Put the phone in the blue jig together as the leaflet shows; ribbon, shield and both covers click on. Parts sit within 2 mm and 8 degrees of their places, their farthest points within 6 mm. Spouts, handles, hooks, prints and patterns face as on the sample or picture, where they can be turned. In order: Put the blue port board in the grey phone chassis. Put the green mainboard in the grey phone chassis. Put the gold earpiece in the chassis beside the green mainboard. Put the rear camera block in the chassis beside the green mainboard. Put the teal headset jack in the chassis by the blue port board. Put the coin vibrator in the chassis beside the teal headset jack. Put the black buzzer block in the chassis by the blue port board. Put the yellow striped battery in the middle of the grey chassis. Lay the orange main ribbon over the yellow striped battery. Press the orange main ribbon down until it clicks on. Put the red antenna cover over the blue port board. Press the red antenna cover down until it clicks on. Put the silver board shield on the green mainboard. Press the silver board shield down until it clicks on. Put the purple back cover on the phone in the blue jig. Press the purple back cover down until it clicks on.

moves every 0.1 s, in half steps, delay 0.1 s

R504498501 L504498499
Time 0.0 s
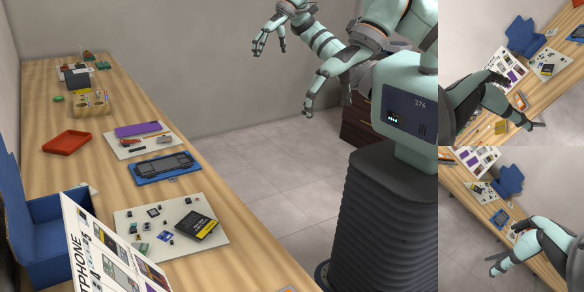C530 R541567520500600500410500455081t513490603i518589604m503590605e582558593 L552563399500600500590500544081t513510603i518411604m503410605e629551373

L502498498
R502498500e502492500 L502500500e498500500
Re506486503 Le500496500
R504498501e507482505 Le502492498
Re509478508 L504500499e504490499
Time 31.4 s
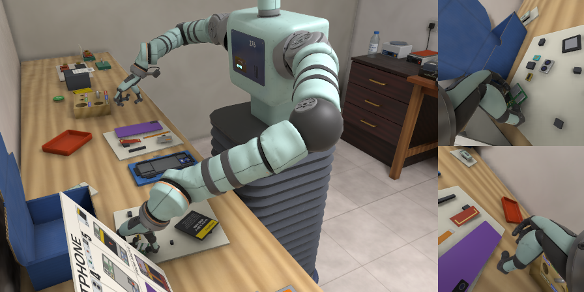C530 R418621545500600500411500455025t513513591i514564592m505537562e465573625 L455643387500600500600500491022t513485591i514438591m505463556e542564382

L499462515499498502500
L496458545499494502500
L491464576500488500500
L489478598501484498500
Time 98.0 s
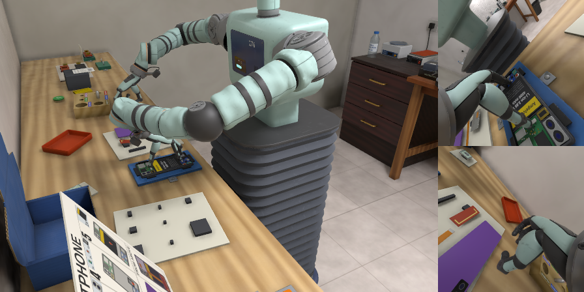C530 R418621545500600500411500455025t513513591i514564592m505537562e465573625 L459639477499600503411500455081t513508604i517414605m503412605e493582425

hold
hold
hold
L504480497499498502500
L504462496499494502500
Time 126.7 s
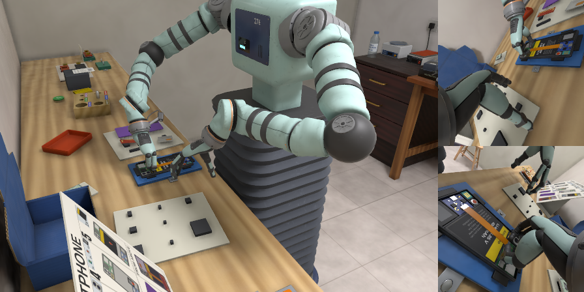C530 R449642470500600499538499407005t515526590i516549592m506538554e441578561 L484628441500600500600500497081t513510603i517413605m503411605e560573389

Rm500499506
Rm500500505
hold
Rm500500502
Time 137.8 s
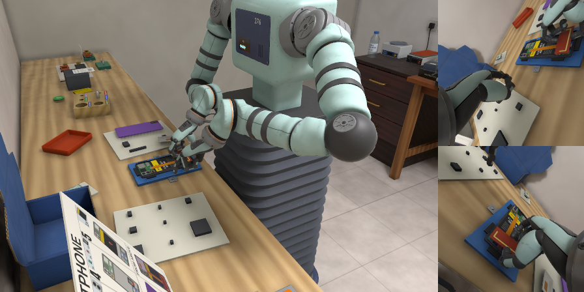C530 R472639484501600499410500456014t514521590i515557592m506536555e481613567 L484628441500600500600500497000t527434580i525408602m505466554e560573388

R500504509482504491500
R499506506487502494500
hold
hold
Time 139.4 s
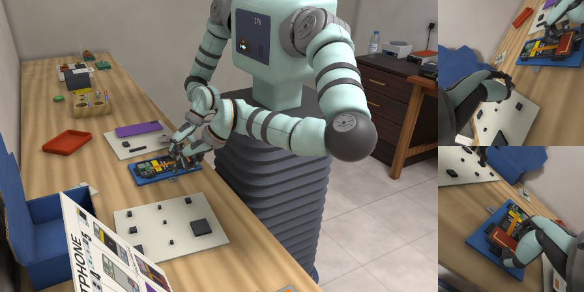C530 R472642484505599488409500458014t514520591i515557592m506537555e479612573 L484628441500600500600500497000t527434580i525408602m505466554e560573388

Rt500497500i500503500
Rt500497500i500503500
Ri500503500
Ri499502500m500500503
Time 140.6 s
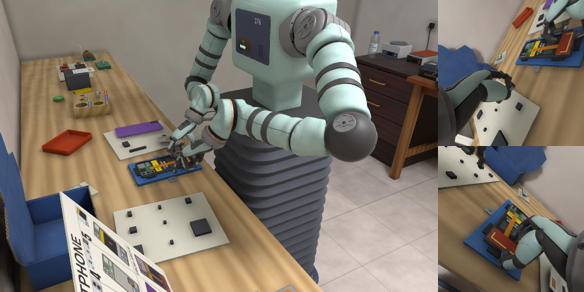C530 R472639485506599488409500458020t514517591i514562592m506537562e479612573 L484628441500600500600500497000t527434580i525408602m505466554e560573388

R475474546504456502500t500498500i500503500 L502496505
R471484553505444503500t498493500i499507500 L501496521
R471492555504438504500t498494500 L501496538
R471496553504436504500t499496500 L503498557
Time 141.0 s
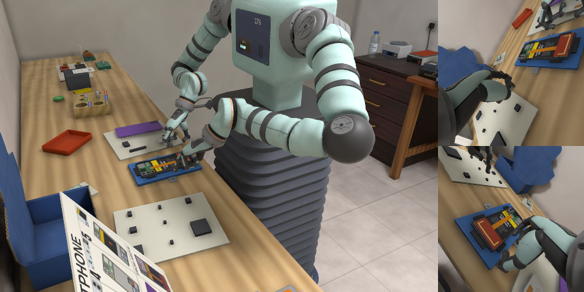C530 R467634495506600493429500430026t513513591i513566592m506537562e465602585 L484628443500600500600500497000t527434580i525408602m505466554e559574389

R475496550503434504500 L505498574e461548530
R476496548503434504500t501499500 L505496579
R475498550503436504500 L505496580
R475498550503438504500 L506498581
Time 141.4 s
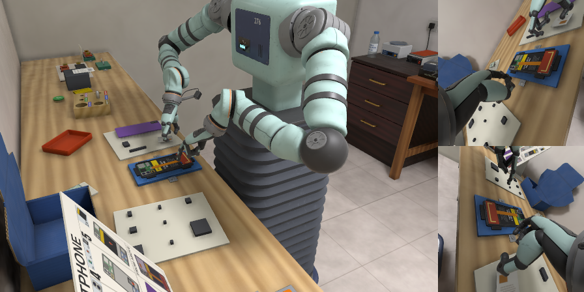C530 R461634506504600499471500404030t513510591i513568592m506537562e452580599 L485627459500600500600500497000t527434580i525408602m505466554e552584395

R476498548500442504500 L506500581
R476500544500450504500 L506510577
R479502538501462503500 L506520568e475542555
R484506528499474502500 L504530545
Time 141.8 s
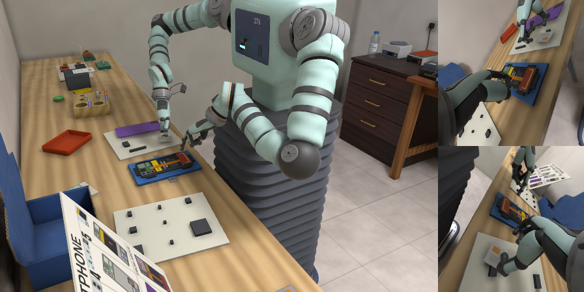C530 R455635516501600500510500401030t513510591i513568592m506537562e446561604 L485629476500600500600500497000t527434580i525408602m505466554e544597408

R490510520500484500500 L503532521
R497506510500492500500 L504520506
R499500502
R503498499
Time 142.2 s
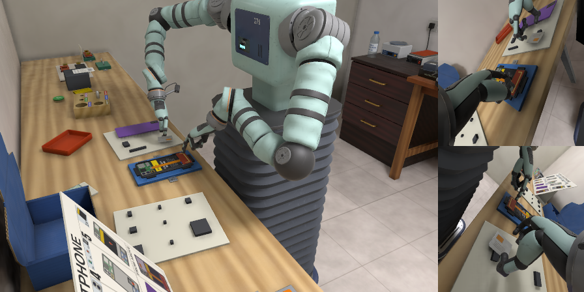C530 R453637520500600499521499402030t513510591i513568592m506537562e445556604 L486635481500600500600500497000t527434580i525408602m505466554e543601414

hold
hold
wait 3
R504496497
hold
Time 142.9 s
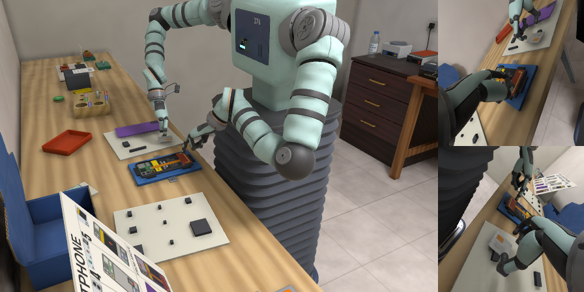C530 R453637520500600500521499402030t513510591i513568592m506537562e445556604 L486635481500600500600500497000t527434580i525408602m505466554e543601413

hold
R503498499
hold
L502500501
L502506501
L502514501
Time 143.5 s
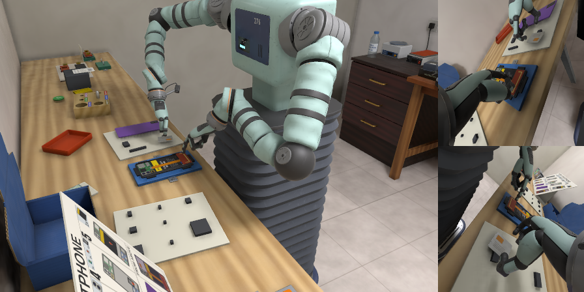C530 R453637519500600500521499402030t513510591i513568592m506537562e445556604 L486635481500600500600500497000t527434580i525408602m505466554e543601413

L502518501
L500518500
L502516501
L502518501
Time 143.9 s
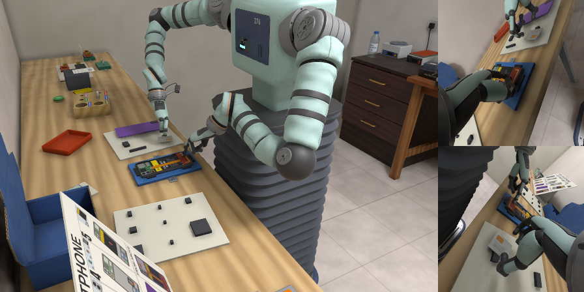C530 R453637519500600500521499402030t513510591i513568592m506537562e445556604 L485639481500600500600500497000t527434580i525408602m505466554e543601414

L503520499
L501526498
L500532500i500503501e496500500
L498536499
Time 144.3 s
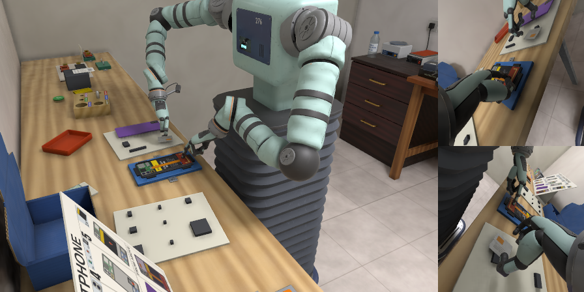C530 R454637519500600500521500402030t513510591i513568592m506537562e445556604 L486641481497600501600503497000t527434580i524404600m505466554e545601413

Li501505502
Li501510504
L493528496i501512505
Li501513506
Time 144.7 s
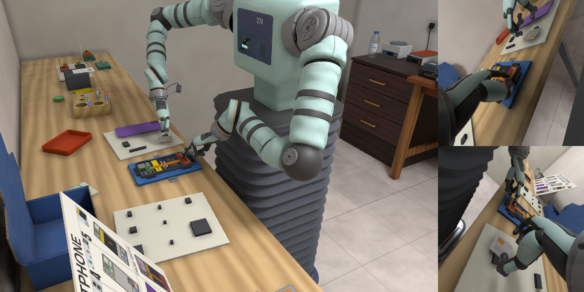C530 R454637519500600500521500402030t513510591i513568592m506537562e445556604 L486642481493600502600507497000t527434580i524400598m505466554e546601413

Li501514506
Li501515506
Li501515506
Li501516506
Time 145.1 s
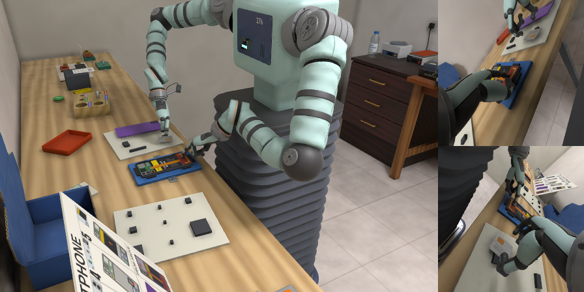C530 R454637519500600500521500402030t513510591i513568592m506537562e445556604 L486642481492600502600508497000t527434580i524401599m505466554e546601413

Li500517506
Li500518506
Li500519506
R496512498 L496514498i500520506
R497528496500498500500 L496496498
R496530498 L497470496i500520506
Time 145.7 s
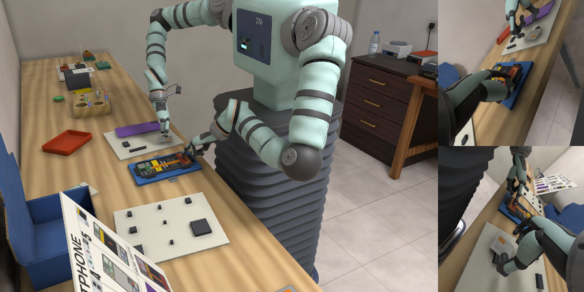C530 R454639519500600499521499402030t513510591i513568592m506537562e445557604 L486642481494600502600506497000t527434580i525404600m505466554e546601413

R500524500502498501500 L502448492i499517505e480492499
R504512500 L504444470i499503501e489478477
Rt500502500i500498500 L503458445i499492499e505462453
Rt501505500i501495500 L500474428i500490498e519450440
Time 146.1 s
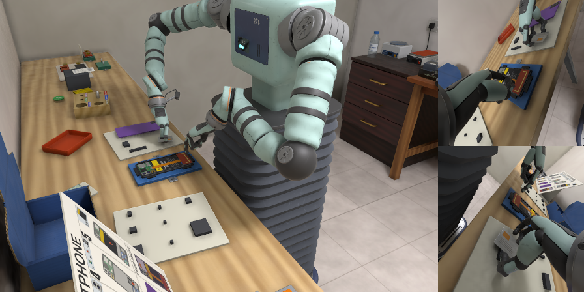C530 R453643519500600500522500402030t512510591i513568592m506537562e444560602 L485632477499600500600501497000t527434580i524421606m505466554e543599411

L497486420i500491498e529444438
Rt501505500i501495500 L497490420i500494498e534440441
Rt501504500i501495500 L497492420i500495498
R502500501i500495500 L499492421
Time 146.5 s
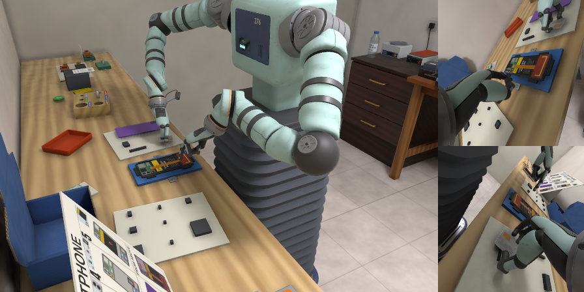C530 R453643519500600500522500402023t513514591i514563592m506537562e445560602 L485629459500600500600500496000t527434580i524410603m505466554e549587398

Rt500499500i500499500 L498490423
Rt500501500i500497499 L500492433
Rt500502499i501496498m500500497 L500494446
L500494469
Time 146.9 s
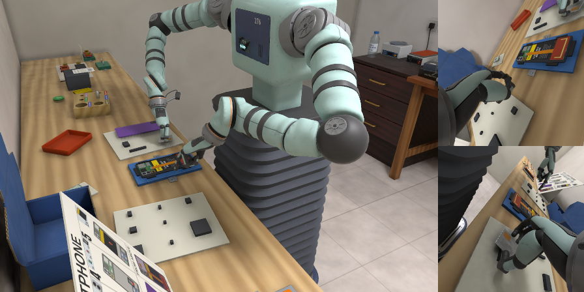C530 R453643519500600500522500402022t513515590i514561592m506537562e445560602 L484628444500600500600500497000t527434580i524407602m505466554e557575389

Rt500503500i501495499 L501496489
Rm500500497 L501498498
hold
Rt500503499m500500497
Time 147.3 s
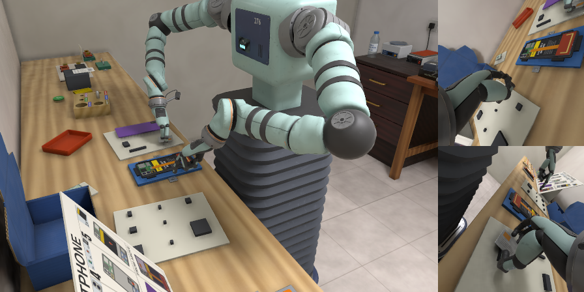C530 R453643519500600500522500402022t513515591i514562592m506537558e445560602 L484628441500600500600500497000t527434580i524407602m505466554e559571388

hold
Rm500500498
L503500504
hold
hold
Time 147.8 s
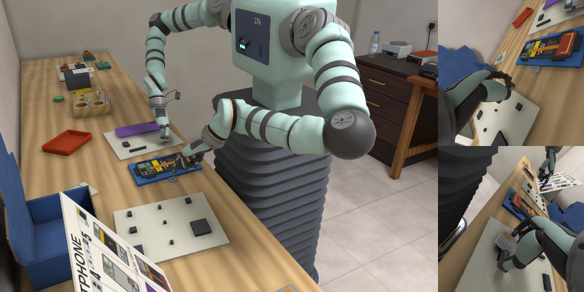C530 R453643519500600500522500402022t514515591i514562592m506537555e445560602 L484628441500600500600500497000t527434580i524407602m505466554e559572388

R502480496500502500500
R500462487500506500500
R494460463500524500500
R490466439500544500500
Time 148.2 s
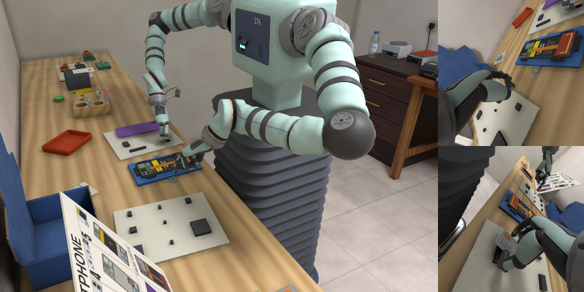C530 R453639517500600500520500402021t514515591i514562592m506537555e444559603 L484628441500600500600500497000t527434580i524407602m505466554e559572388

R487480428500556500500
R486490426499562502500
R487494428498566504500
R487496433498566504500
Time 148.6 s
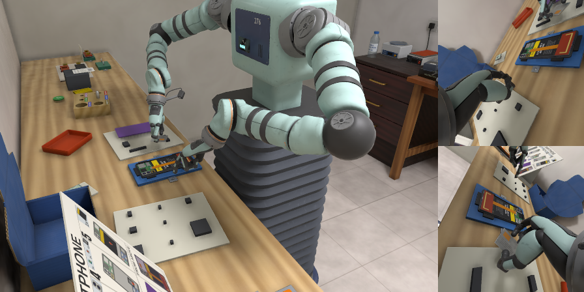C530 R450635503501600501482501402021t514515591i514562592m506537555e445571596 L484628441500600500600500497000t527434580i524407602m505466554e559572388

R488498434499564502500
R489498432499564502500
R487498431499562502500e521558405
R488500434499556502500
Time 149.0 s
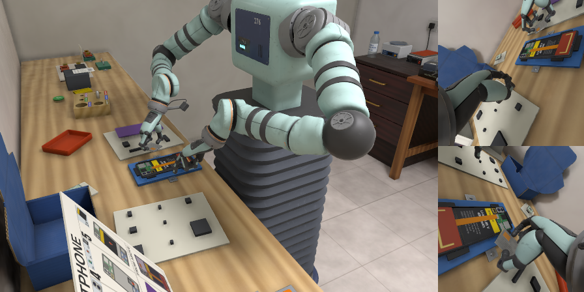C530 R447635488501600500437501422021t514515591i514562592m506537555e449588580 L484628441500600500600500497000t527434580i524407602m505466554e559572388

R489506441501548503500
R491510451501538503500
R496514467499524502500
R500518482499514502500
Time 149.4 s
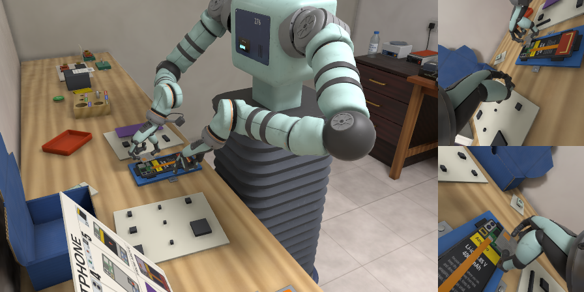C530 R444637475501600500413501450021t514515591i514562592m506537555e455596561 L484628441500600500600500497000t527434580i524407602m505466554e559572388

hold
R501502503
hold
hold
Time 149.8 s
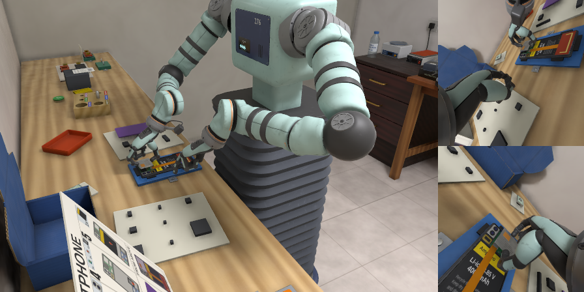C530 R444639472500600500410500456021t514515591i514562592m506537555e457598558 L484628441500600500600500497000t527434580i524407602m505466554e559572388

R502498501
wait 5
R498496504
hold
hold
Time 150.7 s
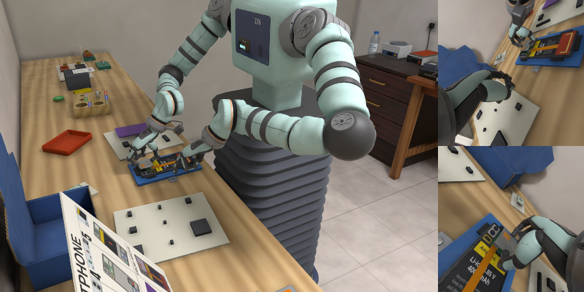C530 R444639472500600500411500455021t514515591i514562592m506537555e457598558 L484628441500600500600500497000t527434580i524407602m505466554e559572388

R501498503
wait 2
R504504502504502502500
R504510502507502504500
hold
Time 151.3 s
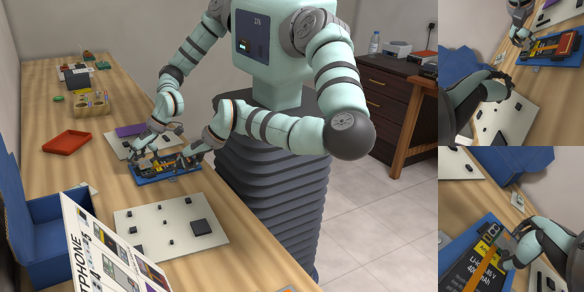C530 R444641473499600502410500456021t514515591i514562592m506537555e457598557 L484628441500600500600500497000t527434580i524407602m505466554e559572388

hold
hold
R501498503
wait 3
R501500503500498500500
R501502503
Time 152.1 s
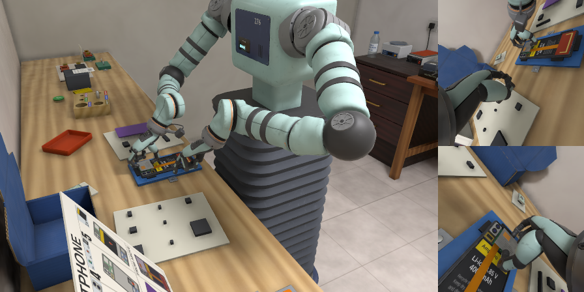C530 R444641473499600503410500456021t514515591i514562592m506537555e458599556 L484628441500600500600500497000t527434580i524407602m505466554e559572388

hold
Rt499502500i500495499m500500499
Rt500501500i500498500m500500499
Rt500499500i500501500m500500501
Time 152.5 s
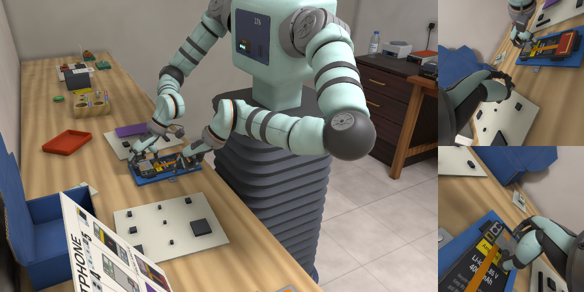C530 R444642473498600503411500455021t514516591i514562592m506537555e458599557 L484628441500600500600500497000t527434580i524407602m505466554e559572388

Rt500498500i500502500m500500501
Rt500497500i500503500
Rt500497500i500503500
Rt499498500i499504501
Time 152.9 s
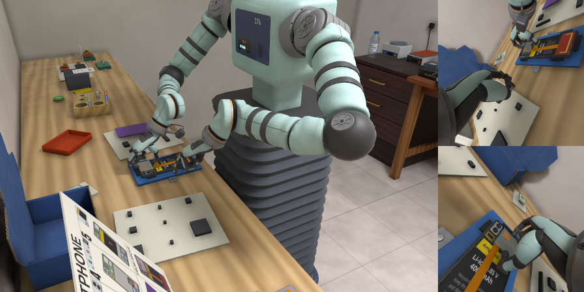C530 R444642473498600503411500455024t514513591i514563592m506537555e458599557 L484628441500600500600500497000t527434580i524407602m505466554e559572388

Rt500499500i500505501
hold
Ri500505501
Ri500501500m500500502
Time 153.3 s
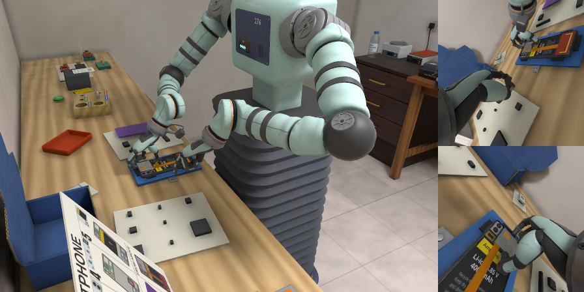C530 R444642473498600503411500455028t513512591i514568593m506537555e458599557 L484628441500600500600500497000t527434580i524407602m505466554e559572388

Ri499499499m500499504
Rt499500500m500500505
Rm500500505
hold
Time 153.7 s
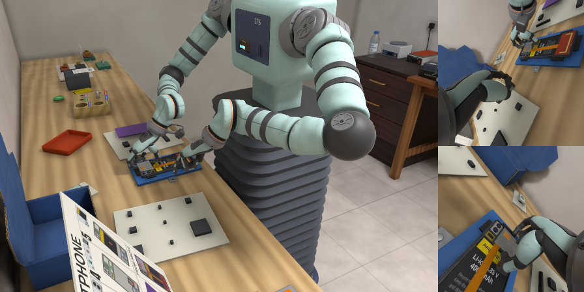C530 R444642473499600503411500455028t513512591i513567592m506536559e458599557 L484628441500600500600500497000t527434580i524407602m505466554e559572388

R501494503
R500478504
R499460511500502500500e491492504
R493450537500508500500
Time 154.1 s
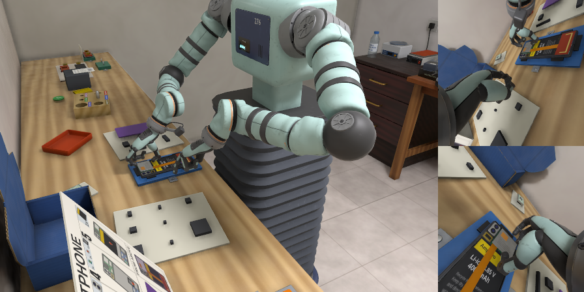C530 R444639473499600503410500456028t513512591i513567592m506537562e458599557 L484628441500600500600500497000t527434580i524407602m505466554e559572388

R484450568500518500500 L498498504
R475468599500530500500 L488496514
R469486616500540500500e522516578 L477496529
R469496616500552500500e534522566 L464496545
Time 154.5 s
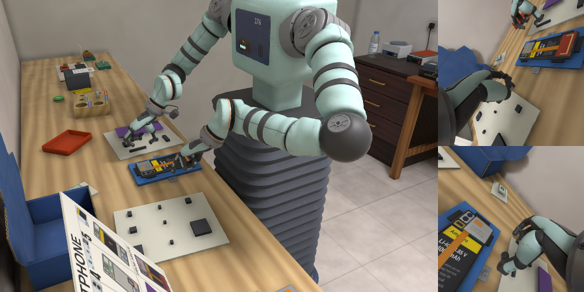C530 R440631489499600503404500471028t513512591i513567592m506537562e459600567 L482628443500600500600500497000t527434580i524407602m505466554e558573388

R473498607500560500500e551532546 L453496555
R478500594499564502500e563538522 L447498556
R479500581501564503500e569542501 L447498556
R482498572502564501500 L449498557
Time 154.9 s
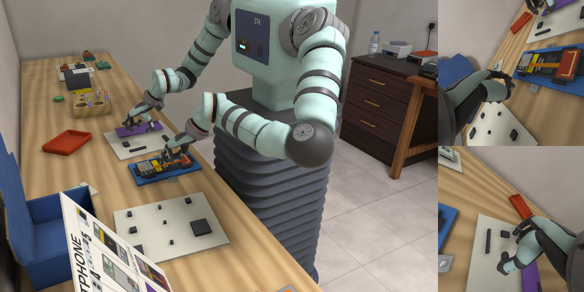C530 R433631511501600501401500515028t513512591i513567592m506537562e468606578 L471628454500600500600500497000t527434580i524407602m505466554e544580394

R485498566499564502500e588546454 L449500557
R486500564501564503500e589540439 L451508554
R488502565502564501500e572528433 L455518549
R488502561502562501500e555516434 L471528532
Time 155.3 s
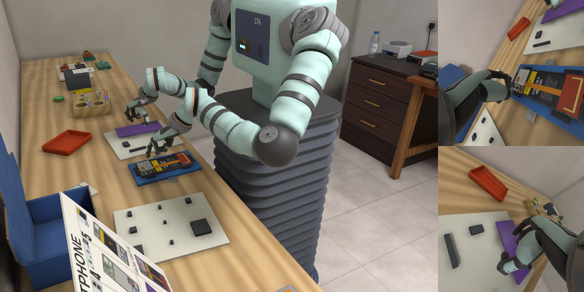C530 R429630525501600500419501559028t513512591i513567592m506537562e486615570 L460630466501600500600499497000t527434580i524407602m505466554e530586404

R489502557501556503500e544506435 L487530516
R491502549501548503500e528500449 L497518505
R493504541502538501500e508498470
R495508529502526501500
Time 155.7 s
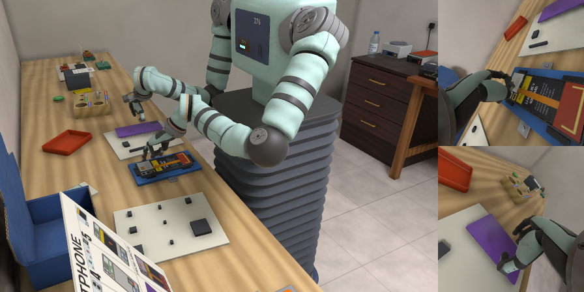C530 R426631537501600499448501585028t513512591i513567592m506537562e495617557 L457635469500600500600500497000t527434580i524407602m505466554e526589410

R497510519502516501500 L502498501
R499506511
hold
hold
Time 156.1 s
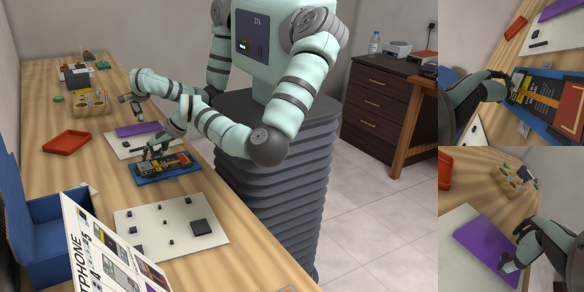C530 R425633541500600500456500590028t513512591i513567592m506537562e496617555 L457635469500600500600500497000t527434580i524407602m505466554e527590410

hold
hold
R502498501
hold
R503498499
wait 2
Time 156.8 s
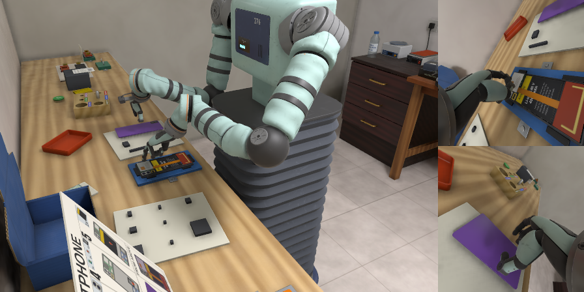C530 R426633540500600500456500590028t513512591i513567592m506537562e496617555 L457635469500600500600500497000t527434580i524407602m505466554e527590410

hold
L502506501
L501514503
L501518503
L502518501
